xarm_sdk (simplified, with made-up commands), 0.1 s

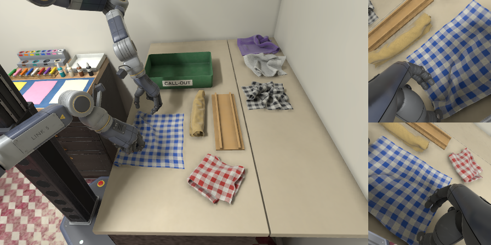R 355 -118 71, -21 13 -97, 98 2 -21, 46, tips 15 16 125, 24 77 126, 7 77 126, -10 40 66, -21 39 60. L 380 91 56, -33 -10 -94, -94 13 32, 47, tips 15 -16 124, 24 -78 125, 6 -77 126, -10 -40 66, -21 -39 60. Base. Camera 602 -599 641, -8 71 -70, 100 4 -7
right.set_servo_cartesian([355.2, -118.0, 71.2, -168.0, -7.6, 89.3])
right.set_gripper_position(404)
right.move_thumb(14.8, 16.3, 124.7)
right.move_index(23.9, 77.1, 125.6)
right.move_middle(6.7, 76.9, 125.7)
right.move_ring(-10.0, 40.4, 66.1)
right.move_little(-21.5, 39.4, 59.5)
left.set_servo_cartesian([380.3, 91.2, 55.9, 161.4, -7.9, -95.1])
left.set_gripper_position(413)
left.move_thumb(15.2, -15.9, 124.5)
left.move_index(24.1, -77.8, 125.3)
left.move_middle(6.3, -77.3, 125.5)
left.move_ring(-9.8, -40.3, 65.7)
left.move_little(-21.1, -38.7, 59.7)
base.move(0.0, 0.0, 0.0)

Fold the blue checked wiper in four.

right.set_servo_cartesian([365.1, -118.4, 71.5, -170.6, -7.4, 89.1])
right.set_gripper_position(403)
right.move_thumb(14.9, 16.4, 124.8)
right.move_index(23.8, 76.8, 125.3)
right.move_middle(6.7, 77.0, 125.7)
right.move_ring(-10.1, 40.3, 65.4)
right.move_little(-21.0, 39.6, 58.9)
left.set_servo_cartesian([380.8, 90.7, 62.2, 164.1, -8.0, -94.5])
left.set_gripper_position(412)
left.move_thumb(15.0, -15.3, 124.0)
left.move_index(24.0, -77.1, 125.5)
left.move_middle(6.4, -77.7, 125.4)
left.move_ring(-9.9, -40.3, 65.4)
left.move_little(-20.9, -38.6, 59.7)
